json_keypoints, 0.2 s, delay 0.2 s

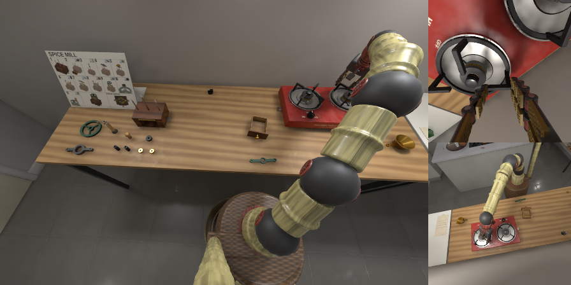R 748 -484 156, 30 -29 -91, 70 71 1, 46. Base. Camera 44 189 736, 47 3 -88, 5 -100 0
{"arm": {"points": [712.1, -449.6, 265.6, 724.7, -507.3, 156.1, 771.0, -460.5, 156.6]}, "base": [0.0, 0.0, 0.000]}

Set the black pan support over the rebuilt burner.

{"arm": {"points": [712.1, -448.0, 257.2, 727.9, -502.8, 148.0, 766.9, -463.3, 147.9]}, "base": [0.0, 0.1, 0.000]}
